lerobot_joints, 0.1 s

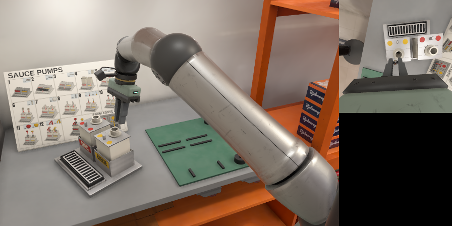R joints -38 53 -43 67 48 80 62, 641 230 987, -9 24 -97, 93 37 0, 14. Torso joints 519. Camera -176 382 1458, 81 -32 -48, -37 -93 -1
{"j1.pos": -37.7, "j2.pos": 52.5, "j3.pos": -42.9, "j4.pos": 66.6, "j5.pos": 48.0, "j6.pos": 79.6, "j7.pos": 62.3, "grip.pos": 13, "t1.pos": 519.4}

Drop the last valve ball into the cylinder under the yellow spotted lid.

{"j1.pos": -37.8, "j2.pos": 53.6, "j3.pos": -41.9, "j4.pos": 63.7, "j5.pos": 48.3, "j6.pos": 80.3, "j7.pos": 64.3, "grip.pos": 11, "t1.pos": 519.4}
